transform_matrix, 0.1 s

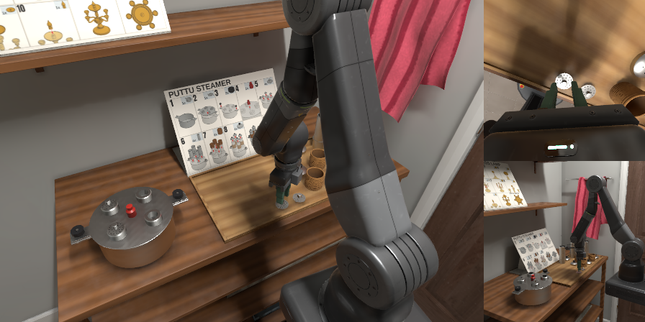R 428 -11 52, 0 0 -100, 60 -80 0, 28. Base. Camera -124 322 703, 73 -27 -63, -35 -94 -1
matrix: 0.801 0.599 -0.001 0.428 0.599 -0.801 0.001 -0.011 0.000 -0.002 -1.000 0.052; gripper: 0.028
base: 0.000 0.000 0.000

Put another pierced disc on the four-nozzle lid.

matrix: 0.801 0.599 0.000 0.428 0.599 -0.801 0.001 -0.011 0.001 -0.001 -1.000 0.039
